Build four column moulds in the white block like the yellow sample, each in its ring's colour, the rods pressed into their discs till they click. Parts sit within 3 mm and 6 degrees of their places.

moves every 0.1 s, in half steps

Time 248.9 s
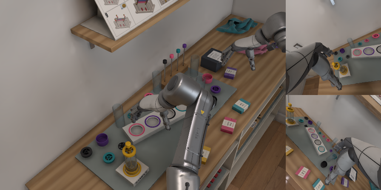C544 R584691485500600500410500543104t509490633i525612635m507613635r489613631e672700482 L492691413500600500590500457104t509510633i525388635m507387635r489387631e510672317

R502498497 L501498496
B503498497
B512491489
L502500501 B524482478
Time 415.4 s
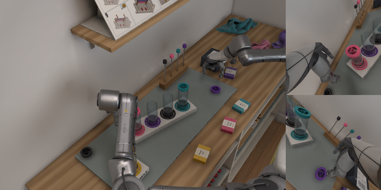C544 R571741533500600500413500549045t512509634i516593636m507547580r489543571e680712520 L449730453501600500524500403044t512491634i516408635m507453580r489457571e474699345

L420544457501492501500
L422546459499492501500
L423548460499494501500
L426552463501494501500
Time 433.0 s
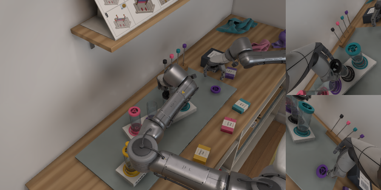C544 R574747532500600500410500544045t512509634i516593636m507547580r489543571e684714518 L510731488500600500535500406033t513485634i516418636m507452568r489454560e484699383

R523560492500484500500 Lt500501500
R519552493500486500500 L500496497t500502500i500498500
R513538496500490500500 L500482497t499505500i499492500m500501503r500501503
R507528496 L497462494500498500500m500501506r500502506
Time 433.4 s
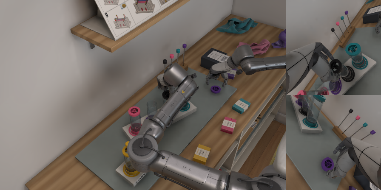C544 R577759532500600500406500534045t512509634i516593636m507547580r489543571e690717516 L510730488500600500535500406037t512487634i516415636m507452569r489454561e484699383

R504514496501498501500 L489446480500494500500t500502500i500495500m500500506r500503507
R502506496 L475438463500492500500t500499500m500500507r500502507e489462471
L460440444500490500500m500500506e483462453
L448444428500488500500r500500503
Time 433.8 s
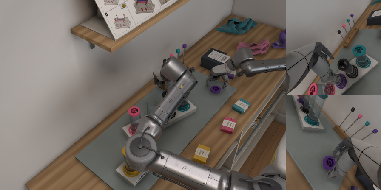C544 R578762532499600500406499533045t512509634i516593636m507547580r489543571e690718515 L505718481500600500540500408041t512489634i516410636m507453578r489457569e482691377

L441450421500486500500m499500502
L439454419499486501500r500500501
L439458419499486501500m500500501
L440462417499486499500
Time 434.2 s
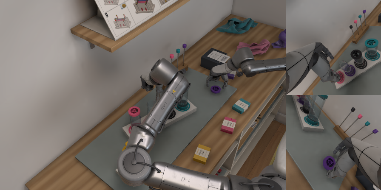C544 R578762531499600500406499533045t512509634i516593636m507547580r489543571e690718515 L492708465500600501549501413041t512488634i516410636m506453580r489457571e477686361

L438464415499486499500
L438466415499488501500e495480425
L437466417499488501500e499478424
L437466417500486500500
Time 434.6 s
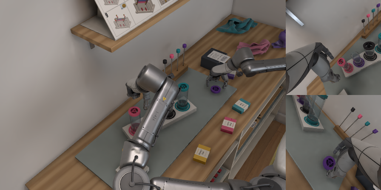C544 R578762531499600500406499533045t512509634i516593636m507547580r489543571e690718515 L478701447500600501557501418041t512488634i516410636m507453580r489457571e476682343

L438468415499486499500
L440468417499486499500
L441466421499488501500
R501498499 L442470422499488501500
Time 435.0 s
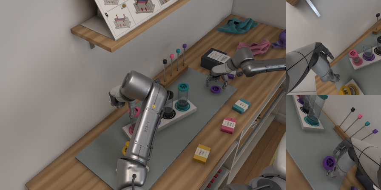C544 R578762531499600500406499533045t512509634i516593636m507547580r489543571e690718515 L465694430500600500565500424041t512488634i516410636m507453580r489457571e477680328

L449474432500488500500
L460478444500490500500
L470482457499494501500
L478486468499496501500
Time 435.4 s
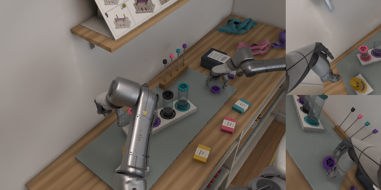C544 R578762531500600500406500533045t512509634i516593636m507547580r489543571e690718515 L456689417500600500570500429041t512488634i516410636m507453580r489457571e480678319

L489492483
L497496494500498500500
hold
hold
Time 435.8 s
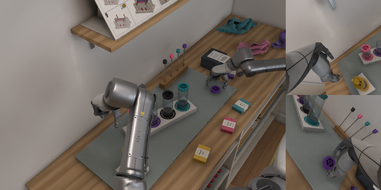C544 R578762531500600500406500533045t512509634i516593636m507547580r489543571e690718515 L454689415500600500571500430041t512488634i516410636m507453580r489457571e480678318

hold
hold
L503500497
hold
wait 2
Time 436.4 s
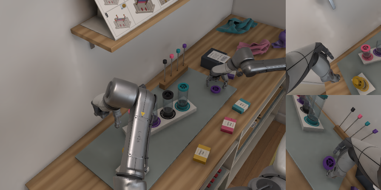C544 R578762531500600500406500533045t512509634i516593636m507547580r489543571e690718515 L454689415500600500571500430041t512488634i516410636m507453580r489457571e480678318

R501508499t500502500i500498500
R503518500t501504500i500496500
R503522500
R501520499t501503500i500496500
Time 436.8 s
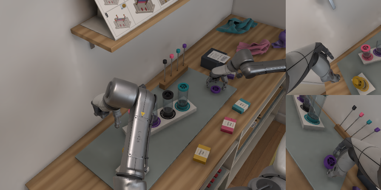C544 R578765532499600500406499533040t512512634i516589636m507547580r489543571e691720515 L454689415500600500571500430041t512488634i516410636m507453580r489457571e480678318

R501512499t501503500i500496500
R501506499i500496500
Rt500502500i500495500
Rt500502500i500495499
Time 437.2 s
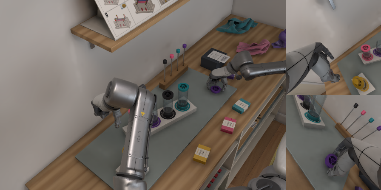C544 R578767532500600500406500533035t513515634i516584636m507547580r489543571e690722514 L454689415500600500571500430041t512488634i516410636m507453580r489457571e480678318

Rt500502500i500494499
Rt500499500i500499500
Rt500506500i501494500m500500499r500500499
R501496499t500513499i501488499m500500496r500500497
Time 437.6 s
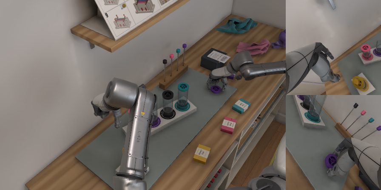C544 R578767532500600500406500533034t513514634i516582635m507547580r489543571e690721514 L454689415500600500571500430041t512488634i516410636m507453580r489457571e480678318

R501486499t501516498i502485497
R501474499t500515498m500500497r500500497
R501464499t501517498i501483497m500500497r500500497
R501462499t501517498m500500497r500500497 L503498497
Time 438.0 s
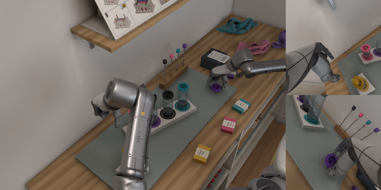C544 R578763532500600500406500533032t513516634i517580635m507548575r489544567e691719515 L454689415500600500571500430041t512488634i516410636m507453580r489457571e480678318

R500468497t501517497i501484497m500500497r500501497
R500478497t501518497m500500497r500501497 L501498499
R501488499t501517498m500500497r500501497
Rt501517498m500500497r500501497
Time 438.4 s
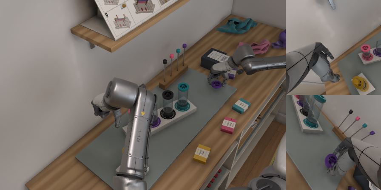C544 R578758532500600500406499533032t513516634i516580635m507548571r489545563e690716515 L454689416500600500571500430041t512488634i516410636m507453580r489457571e480678318

Rt501517498m500500497
Rt501517498m500501497r500501498
R502496496t501517498r500501499
R500480497t501517498
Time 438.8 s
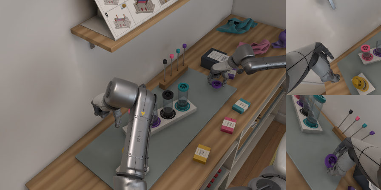C544 R578758532500600500406500533032t513516634i516580635m507548568r489546560e690715515 L454689416500600500571500430041t512488634i516410636m507453580r489457571e480678318

R499458496t501517497r500501500
R492436491t500517497
R482422487t500517497
R467414477t500517498
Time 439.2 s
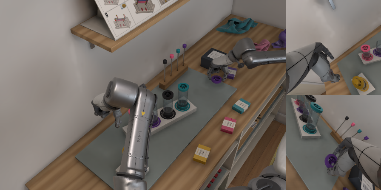C544 R576746530499600500406499533032t513516634i516580635m507549567r489547560e688710517 L454689416500600500571500430041t512488634i516410636m507453580r489457571e480678318

R453414468t500517498
R439422459t500517498
R429434452t500517498
R421446446t500517497
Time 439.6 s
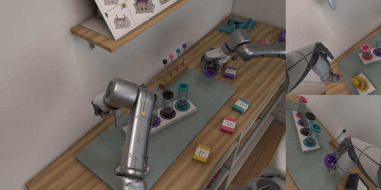C544 R563729522500600500406500533032t513516634i516580635m507549567r489547560e671709523 L454689416500600500571500430041t512488634i516410636m507453580r489457571e480678318

R416456444t500517497
R415466443t500517497
R414474442t500517498
R412480440t500517498
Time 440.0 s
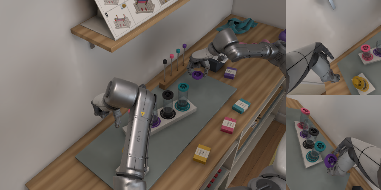C544 R544722510500600500406500533031t513517634i516580635m507549567r489547560e645709527 L454689416500600500571500430041t512488634i516410636m507453580r489457571e480678318

R411484442t500517498
R412486440t500517497
R412488440t500517497
R412490440t499517497
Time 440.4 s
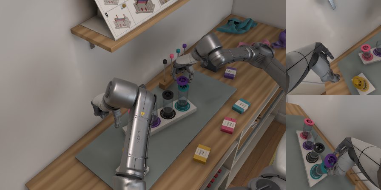C544 R525719498501600500406500533031t513517634i516580635m507549567r489547560e621708523 L454689415500600500571500430041t512488634i516410636m507453580r489457571e480678318

R411492442t499516497
R412496443t499516497
R414500442t499517498
R419504445t499517498
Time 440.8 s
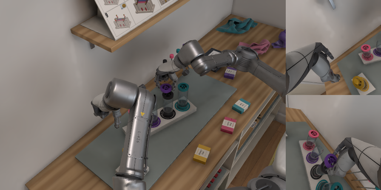C544 R505719485501600500406501533031t513517634i516580635m507549567r489547560e600706515 L454689415500600500571500430041t512488634i516410636m507453580r489457571e480678318

R426510452t499517498
R441518462t499517497
R457526472t499517497
R478528485t499517497
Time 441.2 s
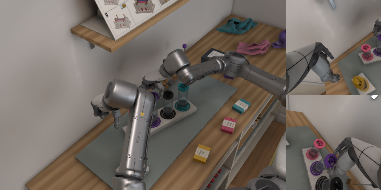C544 R491722476501600500406501533031t513517634i516580635m507549567r489547560e587707507 L454689415500600500571500430041t512488634i516410636m507453580r489457571e480678318

R493526496t499516497
R503516500t499516497
R504506502t499517497
R503500500t499517498
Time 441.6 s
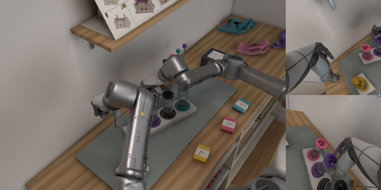C544 R489726475500600500406500533031t513517634i516580635m507549567r489547560e587710506 L454689415500600500571500430041t512488634i516410636m507453580r489457571e480678318

Rt499517498
Rt499517498
R504498502t499517497
Rt499517497
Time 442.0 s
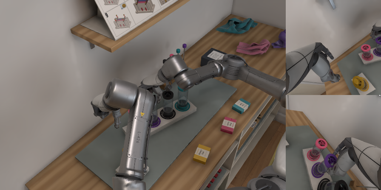C544 R489727475500600500406500533031t513517634i516580635m507549567r489547560e587710506 L454689415500600500571500430041t512488634i516410636m507453580r489457571e480678318

Rt499517497
R504498502t499516497
R506498503t498516497
Rt498517497
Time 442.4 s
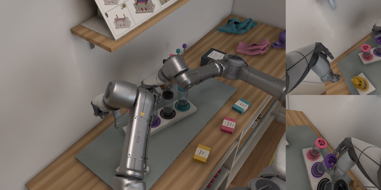C544 R490727475500600500406500533031t513517634i516580635m507549567r489547560e587710507 L454689415500600500571500430041t512488634i516410636m507453580r489457571e480678318

Rt498517498
Rt498517498
Rt498517498
R503500500t498517497
R504504502t498517497
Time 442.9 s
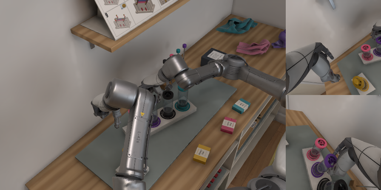C544 R490727475500600500406500533031t513517634i516580635m507549567r489547560e587710507 L454689415500600500571500430041t512488634i516410636m507453580r489457571e480678318

R507510502t498517497
R507512502t498516497i503484497
R504512502t498516497
R503510500t498517497i502484497e500502500
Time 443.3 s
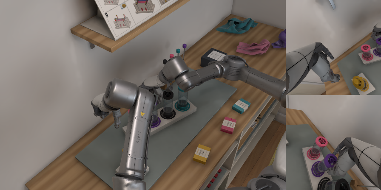C544 R490729476500600500406500533031t513517634i517580636m507549567r489547560e588712507 L454689415500600500571500430041t512488634i516410636m507453580r489457571e480678318

R503508500t498517498
R503502500t498516498
Rt498516498
Rt498517497
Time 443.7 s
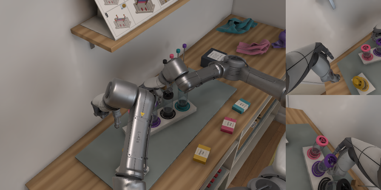C544 R490731476500600500406500533031t513517634i517580636m507549567r489547560e588712507 L454689415500600500571500430041t512488634i516410636m507453580r489457571e480678318

Rt498517497
Rt499508499i501492499
R503500500t500499500i500499500
Ri500501500
hold
Rt500500499i500501500
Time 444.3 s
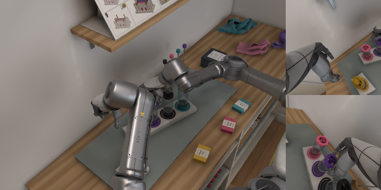C544 R490731476500600500406500533034t513514634i517582636m507549567r489547560e588712507 L454689415500600500571500430041t512488634i516410636m507453580r489457571e480678318

Rt500499500i500501500
R503492500t499495500i500505500m500500501
R504482499t499494501i500509500m500499506r500498505
R504474499t500497500i500507500m500498508
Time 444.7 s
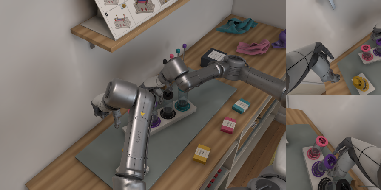C544 R490729476500600500406500533041t512510634i517587636m507548569r489546561e588711507 L454689415500600500571500430041t512488634i516410636m507453580r489457571e480678318

R503472500m500498508r500499506
R504476502t500502500m500500506r500499506
Rm500501504r500499505
R503496500m500501503r500499504
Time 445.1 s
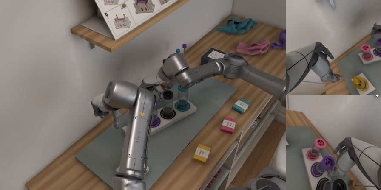C544 R490725476500600500406500533042t512510634i517590636m507547578r489544569e587709507 L454689415500600500571500430041t512488634i516410636m507453580r489457571e480678318

Ri499500500
hold
hold
R507482507t500499500i500499500
